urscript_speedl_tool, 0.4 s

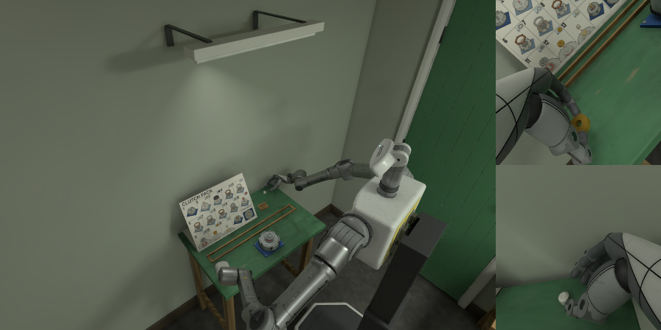R 131 1344 1507, -71 60 -36, -44 1 90, 32, tips 15 27 134, 26 75 135, 7 75 135, -11 44 71. L -123 1340 833, -2 100 5, 35 5 -93, 14, tips 16 -27 122, 18 -69 123, 7 -47 73, -11 -44 65. Camera 1377, -1 61 80, 100 1 0

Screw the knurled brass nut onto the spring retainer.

speedl(in_tool([0.000, 0.000, 0.000, 0.00, 0.00, 0.00]), a=5) # right
rq_move(176) # right
set_thumb([0.000, 0.000, 0.000]) # right
set_index([0.000, 0.000, 0.000]) # right
set_middle([0.000, 0.000, 0.000]) # right
set_ring([0.000, 0.000, 0.000]) # right
speedl(in_tool([0.110, -0.057, -0.155, 0.00, 0.00, 0.00]), a=5) # left
rq_move(255) # left
set_thumb([0.000, 0.000, 0.000]) # left
set_index([0.000, 0.000, 0.000]) # left
set_middle([0.000, -0.001, -0.002]) # left
set_ring([0.000, -0.002, -0.004]) # left
